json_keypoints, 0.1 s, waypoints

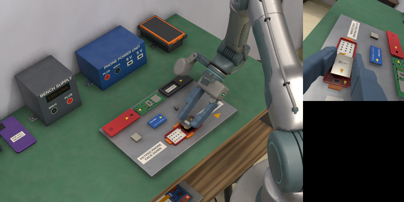R 481 -178 49, 17 80 -58, 99 -15 8, 34. Camera -180 618 1173, 50 -50 -71, -77 -64 -9
{"arm": {"points": [460.5, -273.4, 117.9, 454.5, -173.5, 46.5, 507.2, -181.7, 50.7]}}

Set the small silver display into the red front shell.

{"arm": {"points": [459.2, -273.2, 114.7, 454.8, -173.4, 43.4, 505.5, -181.5, 47.5]}}
